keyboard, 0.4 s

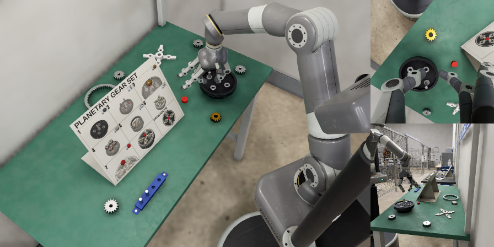R 99 1046 966, 0 100 1, -99 0 -15, 29, tips 0 -27 176, 30 116 165, 0 25 178, -30 122 159. Base. Camera 1199, 0 82 58, 100 1 0

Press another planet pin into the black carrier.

> a30 f3 s86 e1 index 0 2 -1 ring 0 1 -2
